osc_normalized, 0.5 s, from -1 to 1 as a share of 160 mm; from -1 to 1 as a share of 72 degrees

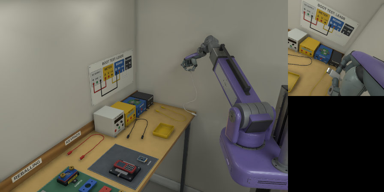R 292 -509 362, 12 18 -98, 83 -56 0, 0, tips 18 35 104, 19 61 104, 7 32 70, -8 28 64, -17 31 56. Base. Camera 442 953 845, 8 -91 -41, -100 -9 0

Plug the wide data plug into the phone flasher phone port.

[-0.002, 0.004, -0.002, 0.000, 0.000, 0.000, 1.00, 0.000, 0.000, 0.000, 0.000, 0.000, 0.000, 0.000, 0.000, 0.000, 0.000, 0.000, 0.000, 0.000, 0.000, 0.000, 0.000, 0.000, 0.000]
